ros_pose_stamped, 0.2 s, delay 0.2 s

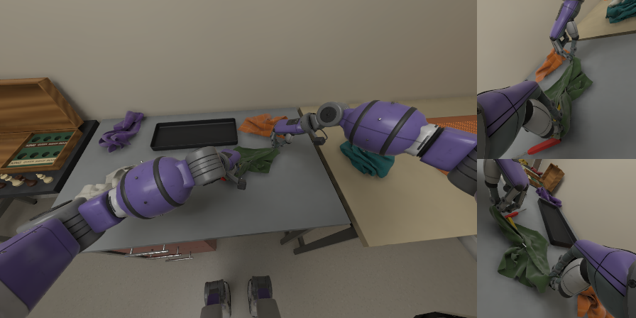R 531 -196 862, 4 6 -100, 57 82 7, 0, tips 17 46 121, 23 56 126, 6 51 123, -10 43 56. L 417 -9 861, 0 0 -100, -91 41 0, 0, tips 14 -41 124, 25 -48 125, 2 -49 125, -10 -43 56. Base. Head -5 55. Camera 143 -6 1342, 57 -5 -82, -9 -100 0
right_pose: {position: {x: 0.5307, y: -0.1958, z: 0.8625}, orientation: {x: 0.299, y: 0.954, z: 0.034, w: 0.010}}
right_gripper: {position: 0.0000}
right_thumb: {thumb_x: 0.0167, thumb_y: 0.0464, thumb_z: 0.1211}
right_index: {index_x: 0.0233, index_y: 0.0565, index_z: 0.1257}
right_middle: {middle_x: 0.0060, middle_y: 0.0514, middle_z: 0.1232}
right_ring: {ring_x: -0.0100, ring_y: 0.0430, ring_z: 0.0558}
left_pose: {position: {x: 0.4175, y: -0.0091, z: 0.8614}, orientation: {x: 0.545, y: -0.839, z: -0.001, w: 0.002}}
left_gripper: {position: 0.0000}
left_thumb: {thumb_x: 0.0136, thumb_y: -0.0406, thumb_z: 0.1241}
left_index: {index_x: 0.0251, index_y: -0.0479, index_z: 0.1250}
left_middle: {middle_x: 0.0018, middle_y: -0.0487, middle_z: 0.1254}
left_ring: {ring_x: -0.0099, ring_y: -0.0428, ring_z: 0.0559}
base: {forward: 0.0000, left: 0.0000, turn_left: 0.000}
head: {pan: -0.086, tilt: 0.958}

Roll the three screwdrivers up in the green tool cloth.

right_thumb: {thumb_x: 0.0178, thumb_y: 0.0645, thumb_z: 0.1120}
right_index: {index_x: 0.0205, index_y: 0.0415, index_z: 0.1195}
right_middle: {middle_x: 0.0055, middle_y: 0.0437, middle_z: 0.1188}
left_pose: {position: {x: 0.4032, y: -0.0322, z: 0.8432}, orientation: {x: 0.539, y: -0.842, z: -0.001, w: 0.002}}
left_thumb: {thumb_x: 0.0174, thumb_y: -0.0627, thumb_z: 0.1147}
left_index: {index_x: 0.0204, index_y: -0.0381, index_z: 0.1203}
left_middle: {middle_x: 0.0048, middle_y: -0.0388, middle_z: 0.1200}
left_ring: {ring_x: -0.0107, ring_y: -0.0423, ring_z: 0.0563}
